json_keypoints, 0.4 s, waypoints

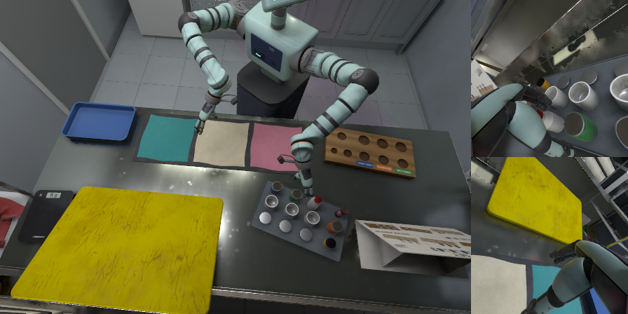R 557 63 194, 0 0 -100, 100 0 0, 81, tips 13 -10 103, 18 89 104, 3 90 105. L 481 515 127, 0 0 -100, -38 -92 0, 68, tips 13 1 104, 18 -79 106, 4 -80 105. Base. Camera 906 530 1055, -33 -29 -90, -68 73 1
{"right": {"points": [557.7, 63.2, 314.2, 507.2, 62.9, 194.3, 607.8, 62.9, 194.1], "thumb": [12.6, -10.3, 103.3], "index": [17.8, 89.0, 104.3], "middle": [3.4, 89.6, 105.3]}, "left": {"points": [481.1, 514.5, 246.9, 463.9, 474.0, 126.9, 497.7, 555.2, 126.9], "thumb": [12.6, 1.0, 104.4], "index": [17.7, -79.5, 105.5], "middle": [3.5, -79.6, 105.2]}, "base": [0.0, 0.0, 0.000]}

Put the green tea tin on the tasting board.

{"right": {"points": [557.4, 62.9, 314.3, 507.0, 62.8, 194.3, 607.6, 62.8, 194.2]}, "left": {"points": [488.5, 521.9, 237.3, 476.0, 480.2, 117.1, 501.6, 564.6, 117.5], "thumb": [12.5, 0.9, 104.5], "index": [17.7, -79.8, 105.1], "middle": [3.5, -79.4, 105.2]}}
